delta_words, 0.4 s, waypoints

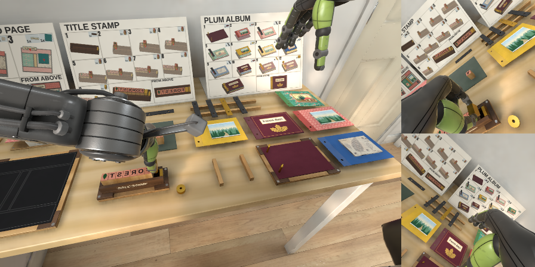R 199 139 391, 0 100 0, -28 0 96, 96, tips 15 -12 123, 21 106 124, 4 106 125, -13 107 122, -28 104 102. L -110 340 269, -1 100 1, 21 1 -98, 7, tips 15 -31 124, 16 -60 125, 6 -45 62, -10 -42 56, -22 -42 51. Base. Camera 417, 0 68 73, 100 0 0

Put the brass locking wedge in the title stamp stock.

R right 0 L down 11 close 7t502484495i502516494m500500500r500500500l500500500 B500500500
